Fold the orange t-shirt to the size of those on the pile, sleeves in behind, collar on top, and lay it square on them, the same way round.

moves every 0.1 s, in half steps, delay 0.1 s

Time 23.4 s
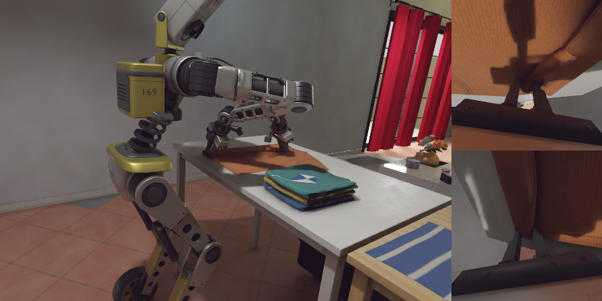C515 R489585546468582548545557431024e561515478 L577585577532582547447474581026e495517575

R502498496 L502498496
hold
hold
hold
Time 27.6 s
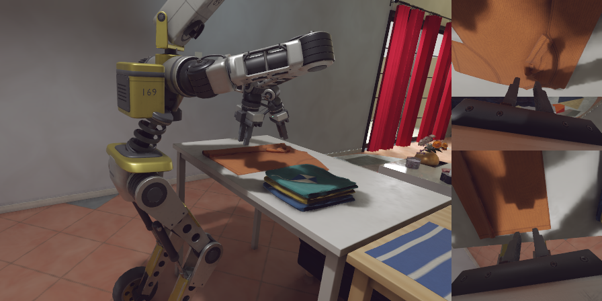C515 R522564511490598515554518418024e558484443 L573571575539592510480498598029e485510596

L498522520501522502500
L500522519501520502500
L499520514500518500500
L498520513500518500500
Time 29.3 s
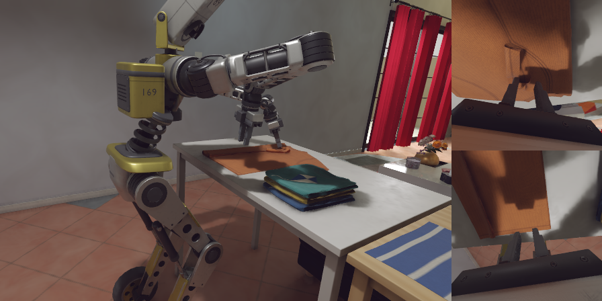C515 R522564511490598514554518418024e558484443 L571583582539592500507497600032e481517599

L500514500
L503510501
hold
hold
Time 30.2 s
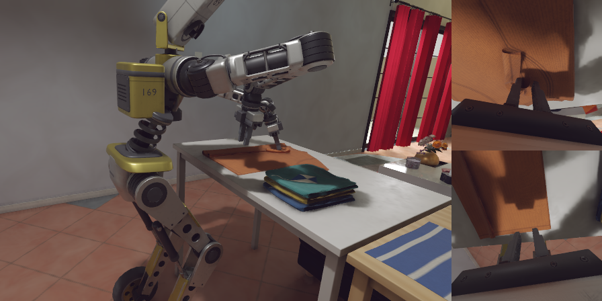C515 R522564511490598514554518418024e558484443 L571586582539592500508497600022e481519599

L500500500500498500491
hold
hold
hold
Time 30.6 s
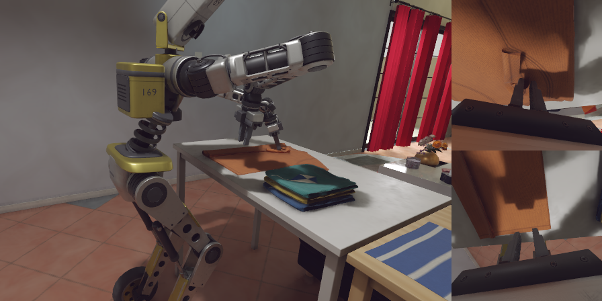C515 R522564511490598514554518418024e558484443 L571586582539592500507497600013e481519599

L500500500500502500494
L500500500500502500494
L500500500500500500495
hold
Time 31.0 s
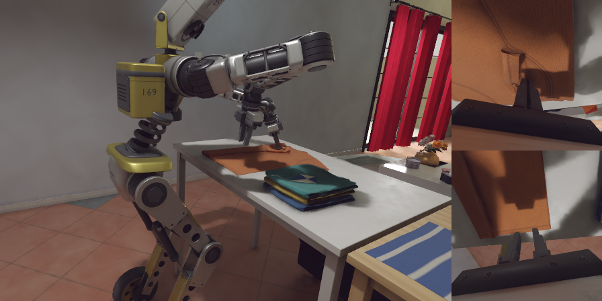C515 R522564511490598514554518418024e558484443 L571586582539592500507497600001e481519599

hold
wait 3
L500496500
L500492500503498501500
L502486499505498501500
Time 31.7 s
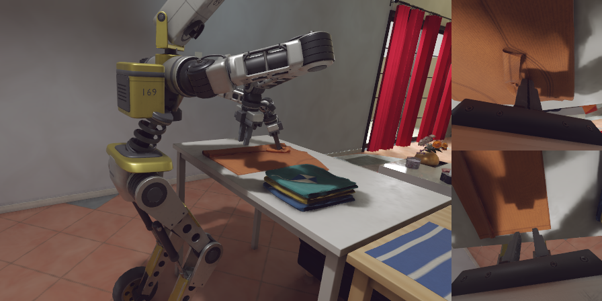C515 R522564511490598514554518418024e558484443 L571585582539592501507496600001e481518599

L506484494505498501500
L508484490508498502500
L510484489508498502500
L514482484508498502500
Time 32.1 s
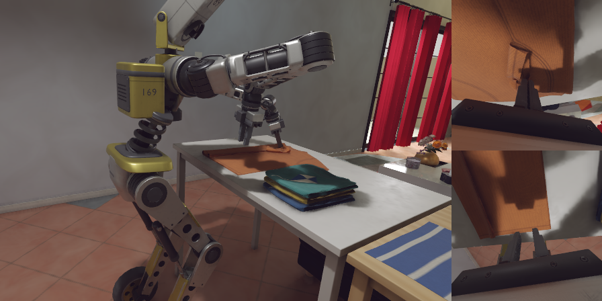C515 R522564511490598514554518418024e558484443 L573581580538592507505491599001e484515596

L516484481510498501500
L515490482507498500500
hold
hold
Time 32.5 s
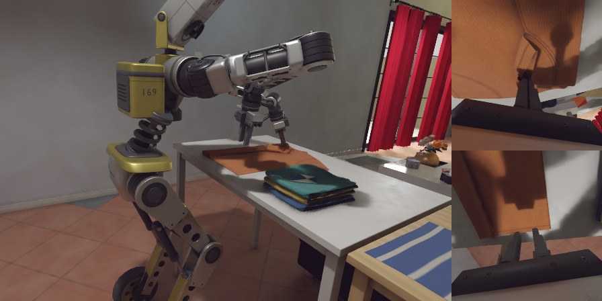C515 R522564511490598514554518418024e558484443 L575579577537592511504486599001e487514591

hold
hold
hold
L510498489505498501500
L520496476508496502500
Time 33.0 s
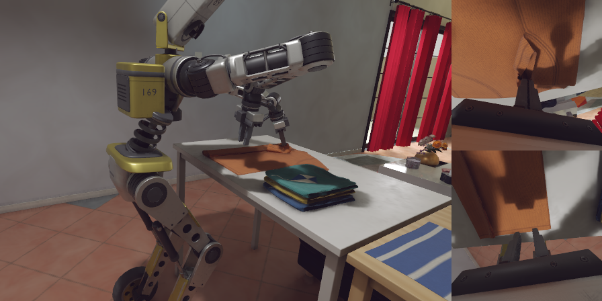C515 R522564511490598514554517418024e558484443 L576579576537592513504485599001e488514590

L525496468511498503500
L524502474511498503500
L522508475510496501500
L520512476510496501500
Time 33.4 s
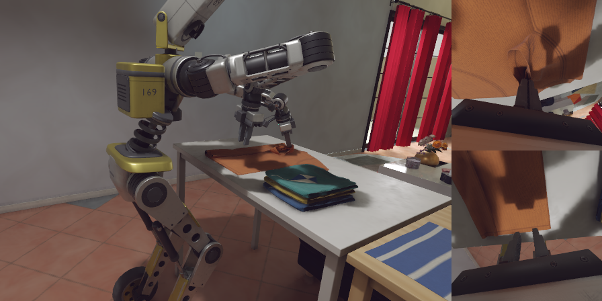C515 R522564511490598514554517418024e558484443 L581579570534592520502478597001e494514578

L516514481510498501500
L512516486510498501500
L511516491507498500500
L508514490507498500500
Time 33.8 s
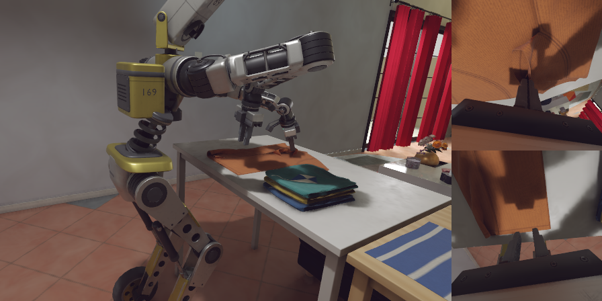C515 R522564511490598514554517418024e558484443 L584582567533590527500471596001e497517566

L505512492507500500500e501524467
L501510497504500500500e497532480
L498510504503498501500e497522490
hold
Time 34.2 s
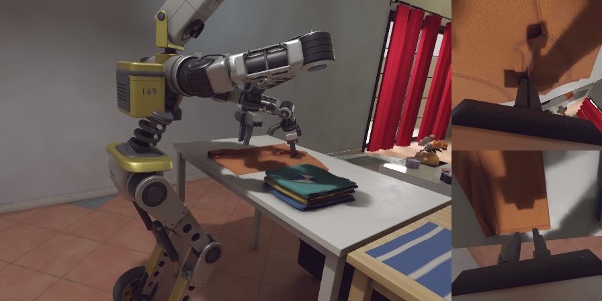C515 R522564511490598514554517418024e558484443 L584585566533590530500468595001e497522561

hold
hold
hold
hold
R489506509504500502500
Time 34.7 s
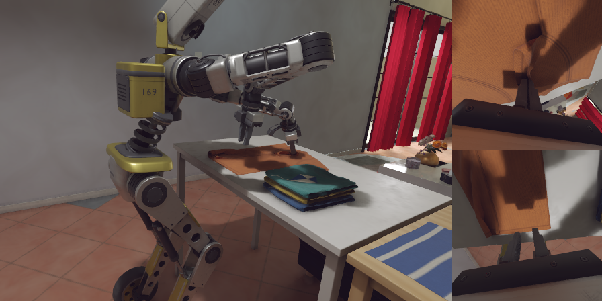C515 R522564511490598515554518418024e558484443 L585585566533589531500468595001e497522561

R476512519508500505500
R466516525511500507500
R464518529511500507503
R462522530514500508500
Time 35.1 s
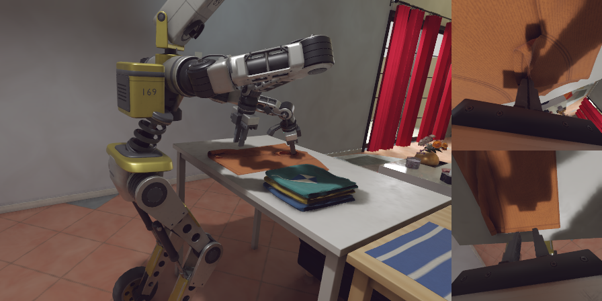C515 R516567516486597521553526419027e560487449 L585585566533589531500468595001e497522561

R460524531515500510500
R460524531516500511500
R461524533516500511500e509530530
R465524531515500510500
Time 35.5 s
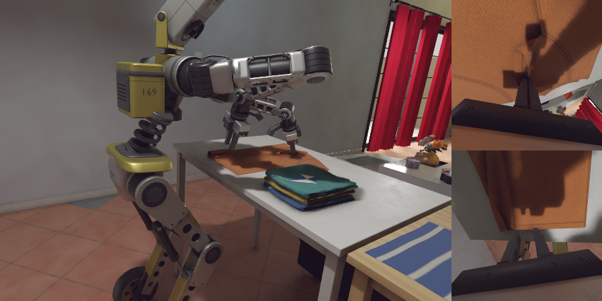C515 R507572523479592533550539423027e563493455 L585585566533589531500468595001e497522561

R468522529515500510503
R472520527515500510500
R477520523512500509500
R481518519511500507500
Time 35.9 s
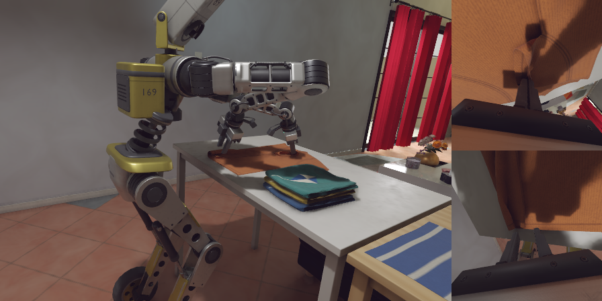C515 R501577529472587542547550428030e564502459 L585585566533589531500468595001e497522561

R486514516510500505500
R494508509
R499502503501500502500
R500500500
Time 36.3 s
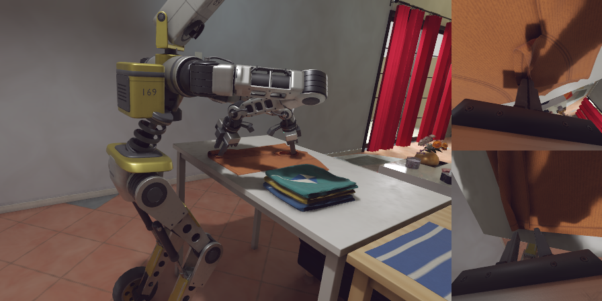C515 R499579531470584546546555430030e564507459 L585585566533589531500468595001e497522561

hold
R500502500
R501510502
R503518505
R502520511
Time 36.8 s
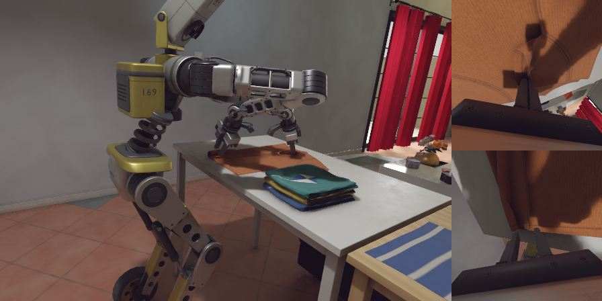C515 R499580532470584545546554430030e564508460 L585585566533589531500468595001e497522561

R500518512500500500497
R499514510
R497510511
R497506511
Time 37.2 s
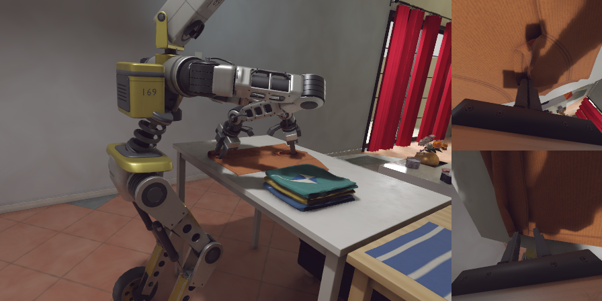C515 R499584534470584545546554430027e564511463 L585585566533589531500468595001e497522561

R498504508
R495504508
R493506511500500500491
R491508512
